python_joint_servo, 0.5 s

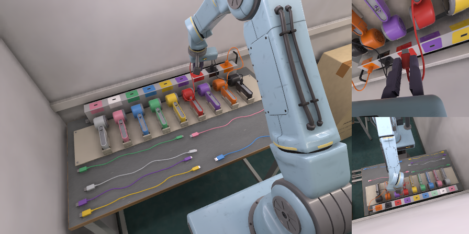R joints 3 39 0 91 -14 43 0, 661 -38 165, 22 -5 -97, 21 98 0, 15. Torso joints 526. Base. Camera 18 260 640, 65 -19 -73, -36 -93 -8
arm.servo_j([0.051, 0.679, -0.002, 1.585, -0.251, 0.757, 0.006])
arm.gripper.move(0.015)
torso.move(0.526)
base.move(0.000, 0.000, 0.000)

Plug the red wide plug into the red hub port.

arm.servo_j([0.208, 0.773, 0.140, 1.615, -0.173, 0.203, -0.076])
arm.gripper.move(0.000)
